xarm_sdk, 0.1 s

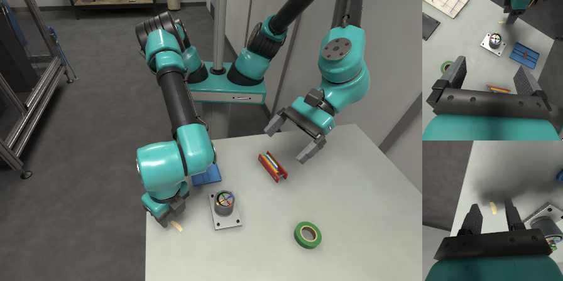R 822 -104 893, 0 -1 -100, -78 62 0, 46. L 712 168 1048, 44 -63 -64, -82 -57 -1, 94. Camera 1094 2 1431, -70 -2 -71, -4 100 2
right.set_servo_cartesian([821.5, -103.9, 893.0, -179.7, -0.2, -128.5])
right.set_gripper_position(415)
left.set_servo_cartesian([712.1, 167.9, 1047.6, -179.1, -50.3, -56.3])
left.set_gripper_position(850)

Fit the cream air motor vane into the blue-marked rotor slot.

right.set_servo_cartesian([822.6, -103.0, 890.0, -179.7, -0.2, -128.0])
right.set_gripper_position(162)
